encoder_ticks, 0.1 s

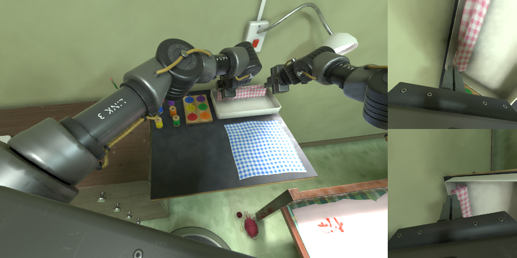R joints 92 12 -120 44 -30 8 -155, 837 -175 78, 60 23 -76, -71 -28 -65, 2. L joints 92 -16 -119 38 -65 -15 78, 755 34 79, 60 23 -77, -72 -27 -64, 2. Torso joints 673. Base. Camera 124 17 562, 60 14 -78, 23 -97 0
3095,2182,678,2547,1702,2142,287,2,3100,1868,693,2476,1313,1882,2940,2,673,0,0,2048

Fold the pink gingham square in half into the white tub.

3098,2212,676,2617,1676,2120,299,2,3087,1879,718,2524,1290,1875,2972,0,673,0,0,2048
